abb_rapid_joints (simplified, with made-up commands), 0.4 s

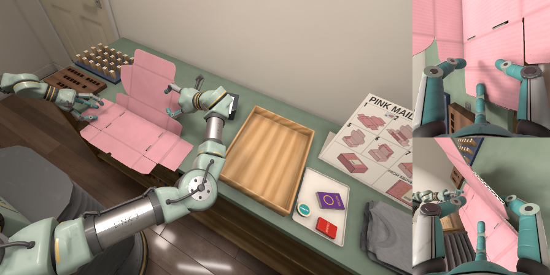R joints 77 37 -66 64 -79 82 -92, 638 -135 158, 12 85 -51, 0 -52 -86, 63, tips 0 -39 146, 34 20 146, -34 20 146. L joints 73 66 -91 122 -132 38 -106, 508 201 30, 54 -53 -66, -84 -40 -36, 61, tips 0 37 146, 34 -20 147, -33 -21 147. Torso joints 271. Base. Camera 198 -498 680, 54 25 -80, 50 -87 7
T_ROB_R: MoveAbsJ [77.3,37.3,-65.7,64.2,-78.7,82.2,-91.9], v10, fine, tool0;
T_ROB_R: g_MoveTo 62.9;
T_ROB_R: Set_thumb [0.0,-39.3,146.5];
T_ROB_R: Set_index [34.4,20.1,146.5];
T_ROB_R: Set_middle [-34.0,19.5,146.4];
T_ROB_L: MoveAbsJ [72.5,66.3,-90.7,121.7,-131.8,37.6,-106.0], v10, fine, tool0;
T_ROB_L: g_MoveTo 61.2;
T_ROB_L: Set_thumb [0.0,37.2,145.9];
T_ROB_L: Set_index [34.0,-20.0,146.5];
T_ROB_L: Set_middle [-32.8,-21.4,146.6];
Set_torso [271.5];
Set_base [0.0,0.0,0.0];

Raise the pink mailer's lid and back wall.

T_ROB_R: MoveAbsJ [66.4,54.3,-59.8,98.3,-76.0,75.3,-105.2], v400, fine, tool0;
T_ROB_R: g_MoveTo 62.4;
T_ROB_R: Set_index [34.1,19.9,147.3];
T_ROB_R: Set_middle [-34.0,20.1,146.9];
T_ROB_L: MoveAbsJ [71.9,65.9,-91.2,121.0,-132.9,37.7,-106.0], v20, fine, tool0;
T_ROB_L: g_MoveTo 64.0;
T_ROB_L: Set_thumb [0.0,40.8,146.9];
T_ROB_L: Set_index [33.8,-20.2,146.7];
T_ROB_L: Set_middle [-35.0,-18.3,146.5];
Set_base [0.1,0.2,0.0];
